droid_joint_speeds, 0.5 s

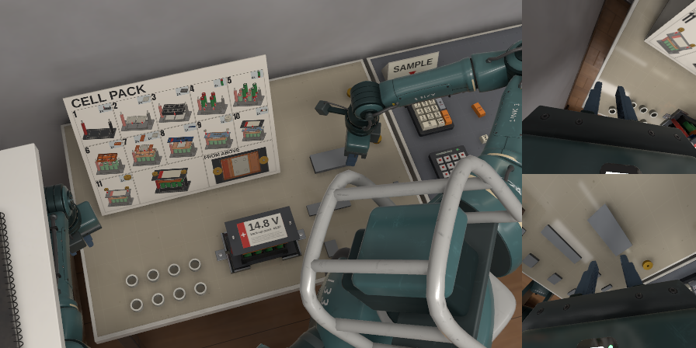R joints 96 69 -121 118 -100 67 11, 362 -312 880, -1 1 -100, 63 -78 -2, 41. L joints 77 38 -84 68 81 -85 -162, 568 273 917, 0 0 -100, -20 -98 0, 26. Torso joints 434. Base. Camera 11 309 2144, 32 -31 -90, -67 -74 2

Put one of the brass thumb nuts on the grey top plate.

[-0.14, 0.29, 0.01, -0.40, 0.08, -0.14, -0.38, 0.63, 0.00, 0.00, 0.00, 0.00, 0.00, 0.00, 0.00, 0.76, 0.000, 0.000, 0.000, 0.000]
